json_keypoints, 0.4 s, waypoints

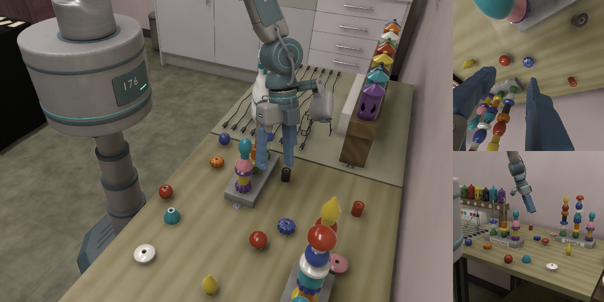R 670 -58 195, 25 -24 -94, 66 76 -2, 58. Base. Camera 829 -688 731, -36 69 -62, 89 46 0
{"arm": {"points": [639.5, -29.4, 307.3, 644.2, -87.8, 195.5, 695.4, -28.9, 194.1]}, "base": [0.0, 0.0, 0.000]}

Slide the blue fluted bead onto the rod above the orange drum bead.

{"arm": {"points": [684.1, -1.2, 166.4, 679.9, -79.5, 67.6, 749.4, -43.9, 67.2]}}
